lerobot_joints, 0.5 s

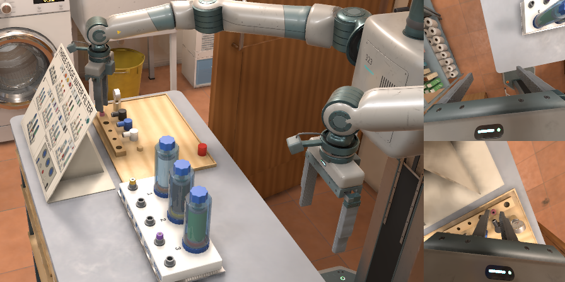R joints 84 45 -94 40 -86 81 -153, 728 -581 64, 0 0 -100, -54 -84 0, 30. L joints -24 130 27 122 -59 70 -136, 467 352 307, 0 0 -100, 0 -100 0, 128. Torso joints 760. Base. Camera 1020 1113 1110, -31 -76 -57, -94 34 6
{"right_j1.pos": 83.7, "right_j2.pos": 44.8, "right_j3.pos": -94.4, "right_j4.pos": 39.6, "right_j5.pos": -85.8, "right_j6.pos": 80.7, "right_j7.pos": -152.8, "right_grip.pos": 23, "left_j1.pos": -23.8, "left_j2.pos": 130.0, "left_j3.pos": 27.5, "left_j4.pos": 121.9, "left_j5.pos": -59.2, "left_j6.pos": 70.0, "left_j7.pos": -135.6, "left_grip.pos": 100, "t1.pos": 759.7, "forward.pos": 0.0, "left.pos": 0.0, "turn_left.pos": 0.0}

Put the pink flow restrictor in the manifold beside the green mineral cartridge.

{"right_j1.pos": 81.8, "right_j2.pos": 44.0, "right_j3.pos": -94.2, "right_j4.pos": 38.6, "right_j5.pos": -85.7, "right_j6.pos": 79.0, "right_j7.pos": -153.1, "right_grip.pos": 23, "left_j1.pos": -23.8, "left_j2.pos": 130.1, "left_j3.pos": 27.5, "left_j4.pos": 121.9, "left_j5.pos": -59.2, "left_j6.pos": 70.0, "left_j7.pos": -135.7, "left_grip.pos": 100, "t1.pos": 759.7, "forward.pos": 0.0, "left.pos": -0.1, "turn_left.pos": 0.0}
